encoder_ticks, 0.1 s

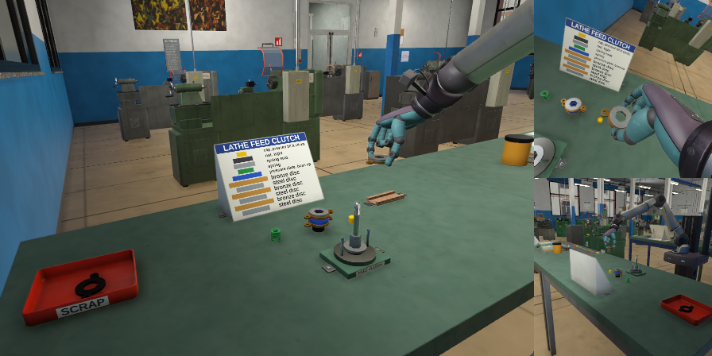R joints 53 34 21 82 31 42 -42, 585 -257 176, 8 32 -95, 99 -16 3, 30, tips 15 16 124, 15 76 125, 6 45 63, -10 42 56, -22 42 51. Torso joints 681. Base. Camera 73 385 395, 80 -50 -32, -54 -84 -3
2654,2434,2290,2985,2405,2523,1567,30,15,16,124,15,76,125,6,45,63,-10,42,56,-22,42,51,681,0,0,2048

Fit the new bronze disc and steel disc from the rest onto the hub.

2664,2352,2319,3114,2441,2469,1556,14,16,36,120,17,56,120,6,45,63,-10,42,56,-21,42,51,681,0,0,2048
